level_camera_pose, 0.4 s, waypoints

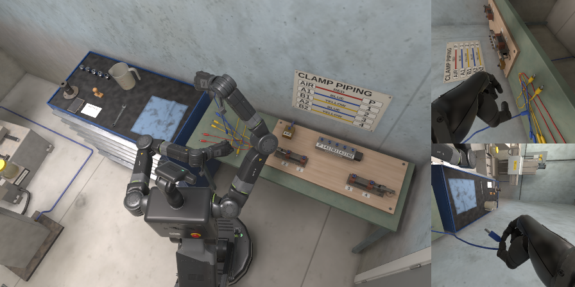R -215 1058 872, 5 64 77, -100 0 7, 0, tips 18 38 107, 19 52 109, 7 45 62, -10 43 56, -22 42 51. L -198 1477 768, 12 62 78, -99 -1 16, 11, tips 17 -28 107, 18 -66 107, 6 -44 75, -10 -40 66, -21 -39 60. Base. Camera 1594, -15 87 46, 99 16 0
R446765468505564577400500507000t500500500i500500500m500500500r500500500l500500500 L451869442512562578401499516011t500500500i500500500m500500500r500500500l500500500 B500500500

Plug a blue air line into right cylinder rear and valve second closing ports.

R446764468505564577400500507000t501512493i502489493m500500501r500499501 L451869442512562578401499516012t500500499r499500500
